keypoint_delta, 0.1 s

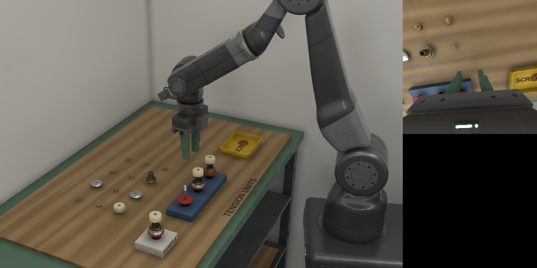R -26 710 1286, 0 100 0, 51 0 86, 38. Camera 780, 0 46 89, 100 0 0

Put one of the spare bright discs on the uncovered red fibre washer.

R464500465503500496493501501
